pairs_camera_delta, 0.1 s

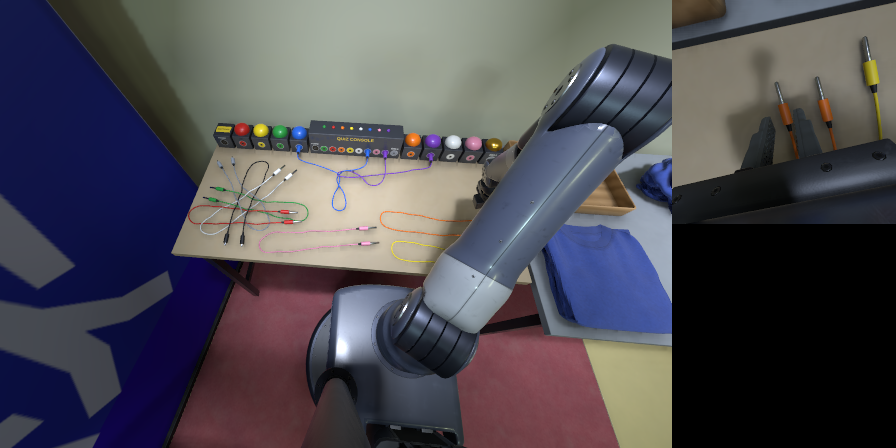R 475 -32 786, 34 42 84, 4 89 -46, 24. Base. Head 5 62. Camera 729, 0 -47 -88

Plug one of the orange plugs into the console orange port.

position x=+3 y=+10 z=+21 rotation rx=-0.1 ry=+0.0 rz=+0.0 | base forward=+0 left=+0 turn_left=+0.0
